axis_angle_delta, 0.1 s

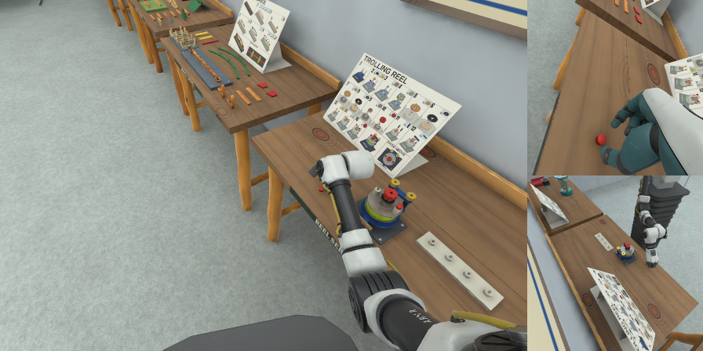R 562 -310 893, 0 0 -100, 100 0 0, 16, tips 15 25 124, 15 69 126, 6 43 74, -10 40 66, -22 39 59. Base. Camera 68 -18 1554, 64 -11 -76, -18 -98 0

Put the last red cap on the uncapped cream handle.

position: 0.0 0.0 -0.3; gripper: 1.6; thumb: 0.0 0.0 0.0; index: 0.0 0.0 0.0; middle: 0.0 0.1 0.0; ring: 0.0 0.0 0.0; little: 0.0 0.0 0.0
base: 0.0 0.0 0.0
